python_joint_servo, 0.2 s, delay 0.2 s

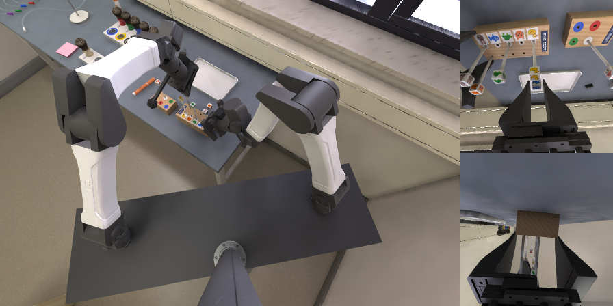R joints 36 37 135 -55 80 -5, 424 -4 45, 60 66 -45, -74 68 0, 69. L joints 26 45 65 47 83 -15, 519 72 139, 30 -27 -91, 67 74 0, 23. Camera 11 -10 741, 38 -6 -92, -17 -99 0
right.servo_j([0.627, 0.653, 2.352, -0.956, 1.394, -0.094])
right.gripper.move(0.069)
left.servo_j([0.445, 0.779, 1.139, 0.821, 1.454, -0.266])
left.gripper.move(0.023)

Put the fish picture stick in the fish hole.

right.gripper.move(0.059)
left.servo_j([0.445, 0.783, 1.156, 0.783, 1.452, -0.265])
left.gripper.move(0.016)
